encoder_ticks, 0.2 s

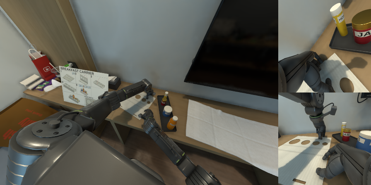R joints 26 0 -70 77 -18 -47 112, 459 185 12, 15 66 -73, 98 -21 1, 17, tips 16 19 104, 15 59 105, 5 37 61, -8 34 54, -18 33 49. L joints 49 24 -54 53 43 -56 19, 629 214 6, -21 3 -98, -97 9 21, 32, tips 13 -10 91, 12 -72 92, 5 -37 62, -8 -34 56, -18 -33 50. Torso joints 738. Base. Camera 120 37 657, 59 32 -74, 48 -88 0
2340,2043,1246,2923,1838,1509,3327,17,16,19,104,15,59,105,5,37,61,-8,34,54,-18,33,49,2606,2317,1430,2648,2540,1412,2259,32,13,-10,91,12,-72,92,5,-37,62,-8,-34,56,-18,-33,50,738,0,0,2048

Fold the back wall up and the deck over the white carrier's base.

2340,2034,1245,2898,1838,1515,3330,16,12,20,104,12,60,105,5,37,61,-9,34,55,-17,33,49,2639,2293,1430,2597,2570,1363,2224,30,13,-10,91,13,-68,92,5,-37,63,-8,-34,56,-18,-33,50,737,0,0,2048
